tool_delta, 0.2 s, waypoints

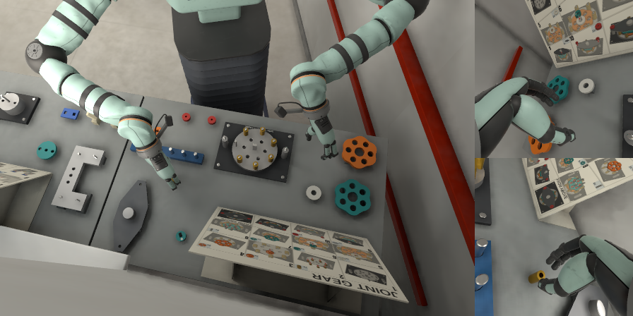R -210 875 283, 0 100 0, 47 0 -88, 24, tips 12 21 104, 20 58 106, 6 58 106. L 190 804 341, 0 100 0, -61 0 79, 51, tips 13 -7 105, 20 -71 106, 5 -71 105. Base. Camera 924, -3 93 36, 100 3 0

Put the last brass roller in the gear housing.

R501499512500500500501t500500500i500500500m500500500 L500500500500500500499t500500500i500500500m500500500 B500500500
